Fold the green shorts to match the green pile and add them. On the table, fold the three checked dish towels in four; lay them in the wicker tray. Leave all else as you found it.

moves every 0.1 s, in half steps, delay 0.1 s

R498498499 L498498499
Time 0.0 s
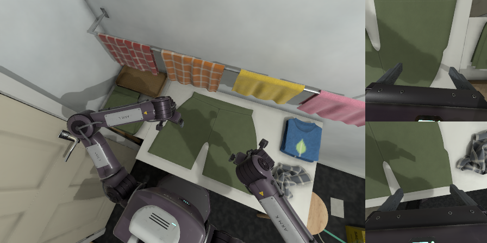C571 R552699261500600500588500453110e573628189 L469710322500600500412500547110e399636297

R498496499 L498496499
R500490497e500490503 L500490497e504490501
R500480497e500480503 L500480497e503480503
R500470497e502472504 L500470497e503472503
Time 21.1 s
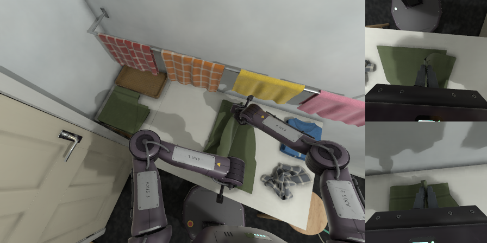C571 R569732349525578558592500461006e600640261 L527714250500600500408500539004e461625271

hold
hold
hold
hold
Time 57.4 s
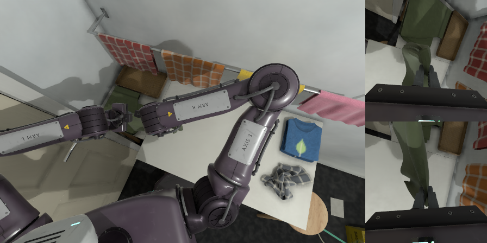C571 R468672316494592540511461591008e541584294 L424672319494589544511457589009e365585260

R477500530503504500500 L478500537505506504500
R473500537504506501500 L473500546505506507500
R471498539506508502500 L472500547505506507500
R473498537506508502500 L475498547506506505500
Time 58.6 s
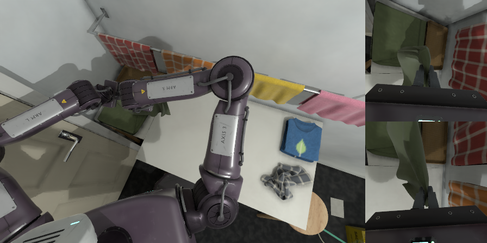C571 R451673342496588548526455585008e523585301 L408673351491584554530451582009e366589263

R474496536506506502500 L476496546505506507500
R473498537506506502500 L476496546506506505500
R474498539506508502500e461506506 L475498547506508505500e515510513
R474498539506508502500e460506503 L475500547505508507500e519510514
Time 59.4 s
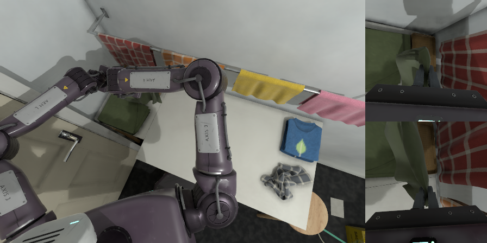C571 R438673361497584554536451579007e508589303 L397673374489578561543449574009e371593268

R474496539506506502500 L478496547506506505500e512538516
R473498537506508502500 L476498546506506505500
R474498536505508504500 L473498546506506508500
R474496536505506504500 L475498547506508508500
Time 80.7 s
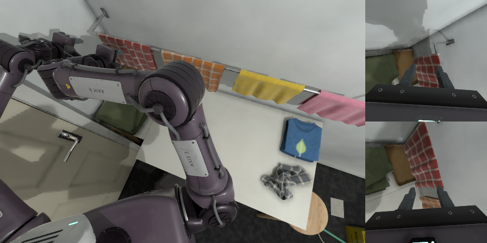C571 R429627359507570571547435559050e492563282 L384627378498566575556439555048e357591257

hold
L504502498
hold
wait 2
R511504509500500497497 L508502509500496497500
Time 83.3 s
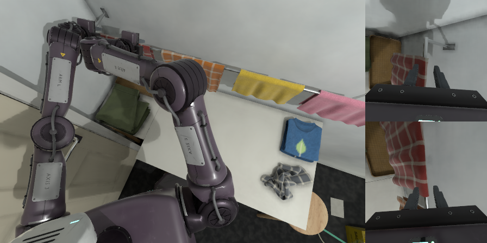C571 R446639384517569571527428564033e494573292 L395639407499567574527429564035e402604278

hold
hold
hold
R501500498 L495518490504496498500e467496498
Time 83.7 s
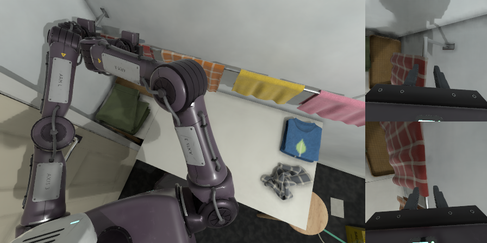C571 R446638384517569571527428564033e494573292 L395638407499567574527429564035e402604278

R501500498501500498500e496514510 L498512487510494501500e436490492
R500502500e499518513 L499492486514492502500e421496490
R501502498504500498500e499518513 L499490486519488503500
R504504501e498518511 L502500489521486503500
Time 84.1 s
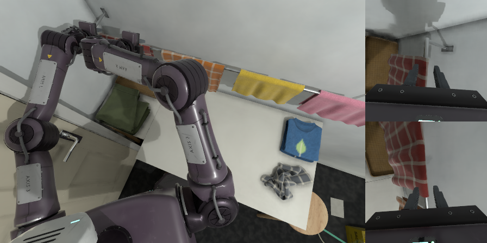C571 R447639385517568571527427563033e494574293 L394639406495560580524424560035e389602276

R506506502504500498500e497518513 L505506494521488503500
R509508505504500498500e498520514 L505506497519490503500
R508510507e498522514 L506510500514492502500
R508510509 L506512505
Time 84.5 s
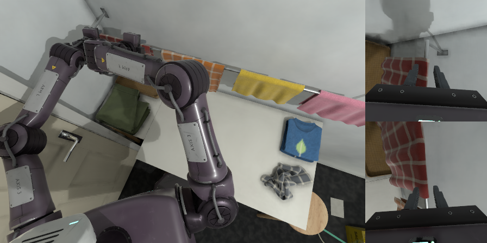C571 R447641386518566573525425561033e495576295 L395640406486548587521416550035e378604274

R508510512 L506512511
R508514512 L511512515
R509516514 L513514522
R509514514e500528516 L511512520
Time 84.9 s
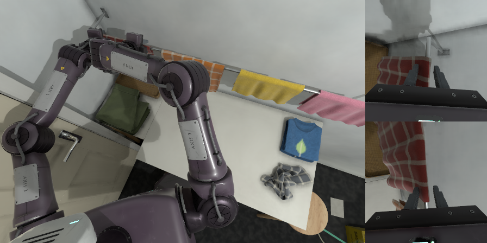C571 R449644389518566573525425561033e496579297 L396644410485546587520415549035e381607276

R506510511e501530517 L509508514
R505506504 L506504505
hold
hold
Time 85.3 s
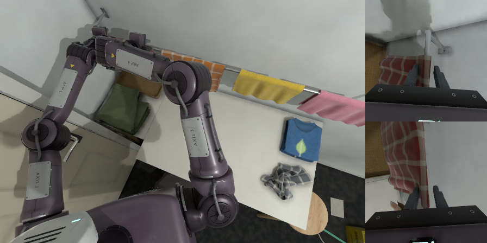C571 R450646392518566573526425561033e497583299 L398646414485547587521415549035e391610278

hold
R500498497
hold
hold
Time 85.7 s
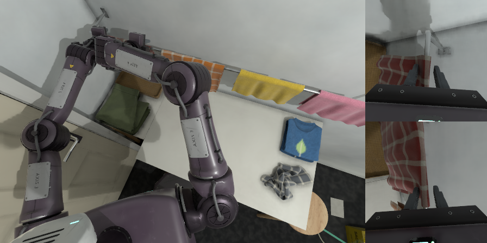C571 R450646391518566573526425561033e497583299 L398646414485546587521415549035e391610278

L499498489
L499498486
hold
hold
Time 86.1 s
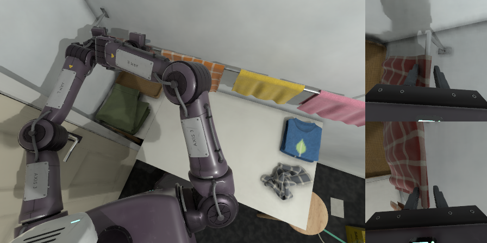C571 R450646392518566573526425561033e497583299 L398646413485546587521415549035e389610278

hold
hold
hold
hold
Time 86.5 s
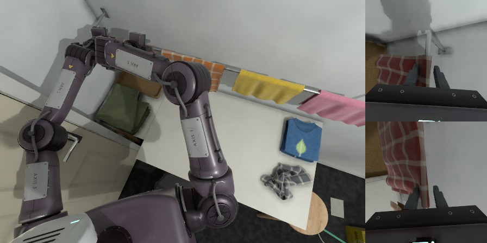C571 R450646392518566573526425561033e497583299 L398646413485546587521415549035e389610278

hold
hold
hold
hold
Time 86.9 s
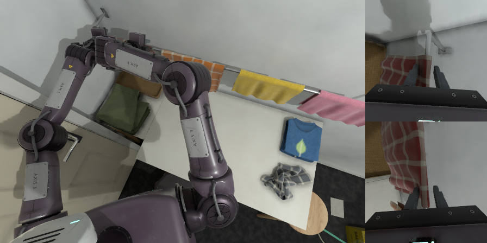C571 R450646392518566573526425561033e497583299 L398646413485546587521415549035e389610278

hold
hold
hold
hold
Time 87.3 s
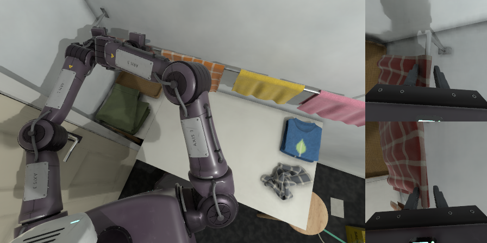C571 R450646392518566573526425561033e497583299 L398646413485546587521415549035e389610278

hold
hold
hold
hold
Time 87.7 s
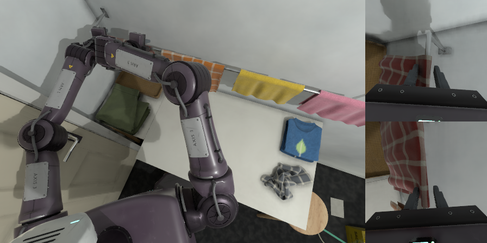C571 R450646392518566573526425561033e497583299 L398646413485546587521415549035e389610278

hold
hold
hold
hold
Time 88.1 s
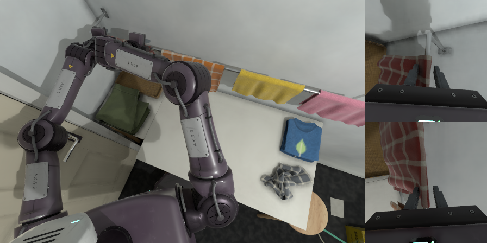C571 R450646392518566573526425561033e497583299 L398646413485546587521415549035e389610278

hold
hold
hold
R501498496501500498497 L500496494501500498497
L500494494
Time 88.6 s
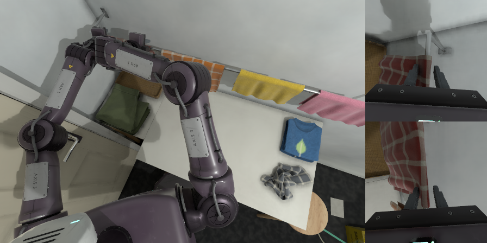C571 R450646392518566573525425561033e497583299 L398646413485546587521415549035e389610278

hold
hold
R501498498502500501497 L501498493502500501497
hold
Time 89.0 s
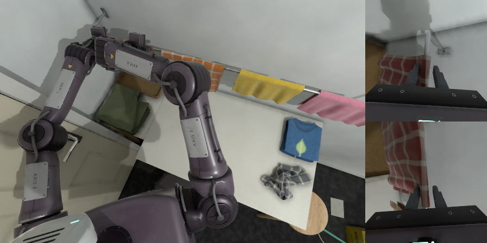C571 R450646391518565574525425561027e497583299 L398645413485546588520415548030e389610278

R501498496500500500497 L501498493500500500497
hold
R501498496500500500497 L499498492500500500497
hold
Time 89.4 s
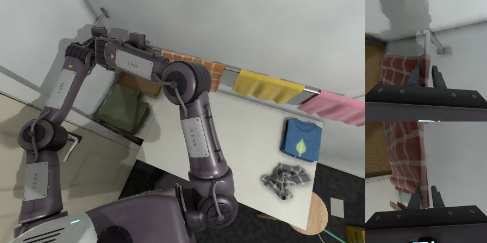C571 R450646392518565574525425561021e497583299 L398645413485546588520415548024e389610278

R501498498500500500497 L498498493500500500497
hold
R501496498500500500497 L501500493500500500497
hold
